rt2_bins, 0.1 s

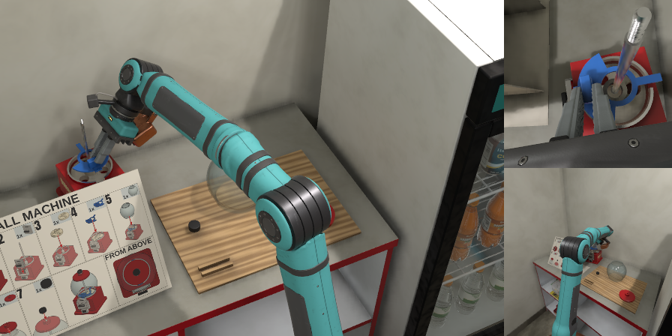R 730 353 175, -16 59 -79, 96 26 0, 12. Base. Camera -682 507 1569, 65 -25 -72, -35 -94 2

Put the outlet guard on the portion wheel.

0 128 128 126 128 128 128 255 128 128 128
